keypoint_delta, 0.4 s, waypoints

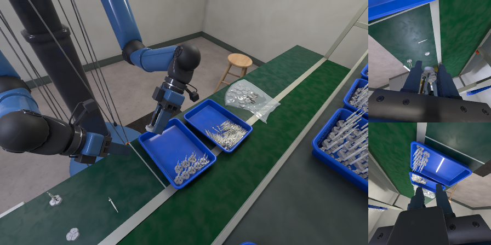R -136 438 267, 60 74 32, -79 47 40, 26. L -45 411 336, -35 76 -55, 37 -43 -83, 32. Camera 678, 7 75 66, 100 -10 0

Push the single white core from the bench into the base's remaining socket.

R480584484475535461454540411 L501500500497503506502498495
